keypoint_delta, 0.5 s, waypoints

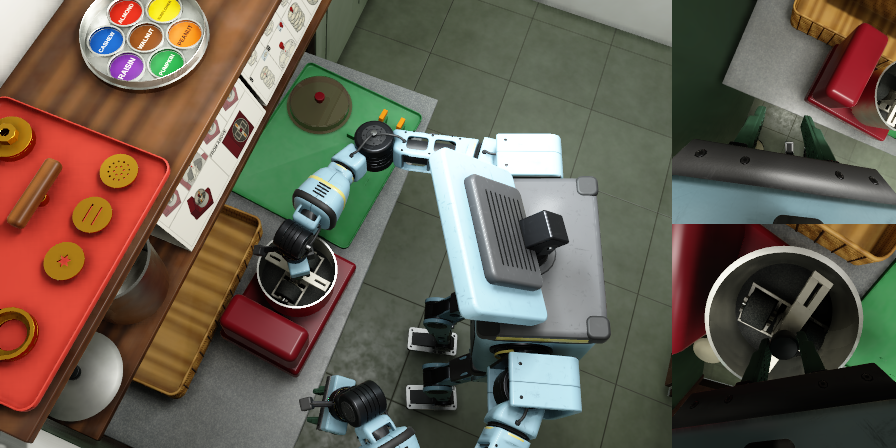R -56 1597 528, 1 100 0, -26 0 97, 36. L -2 1477 170, -43 90 8, 20 1 98, 50. Base. Camera 1797, 3 93 38, 100 -3 0

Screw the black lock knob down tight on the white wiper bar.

R500500498455500522546499482 L501500500 B500500500
